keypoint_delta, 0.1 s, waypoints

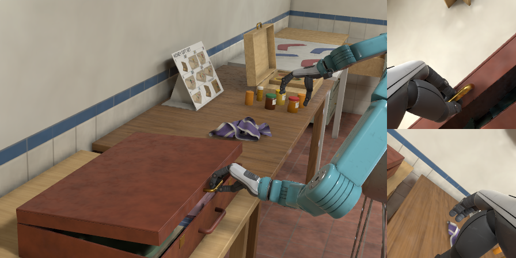R 386 526 1913, -20 97 15, -79 -25 56, 80, tips 15 -1 124, 21 94 126, 4 94 125. L 100 675 1447, -75 60 29, 56 80 -21, 0, tips 14 -43 123, 21 -49 125, 5 -47 122. Base. Camera 830, 2 33 94, 100 -6 0

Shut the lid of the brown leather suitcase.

R501500501503501496496499501t500500500i501501500m501500500 L503522501504506498504506498t504473486i497521489m500505497 B501500500
